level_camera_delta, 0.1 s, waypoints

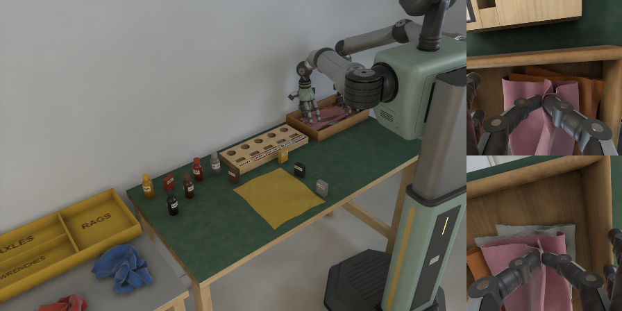R 504 1018 1872, 6 99 -12, 42 -14 -90, 0, tips 0 -14 144, 23 78 145, 0 3 145, -23 78 145. L 301 1016 1794, 5 99 -13, -42 14 90, 0, tips 0 9 146, 23 -77 145, 0 -8 148, -23 -78 145. Base. Camera 1083, -3 57 82, 100 6 0

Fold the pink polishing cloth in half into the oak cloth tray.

R500499501501500501500t500505498i500500500m500490495r500501500 L499499499501499501500t500489495i500499500m500518491r500499500 B500499499
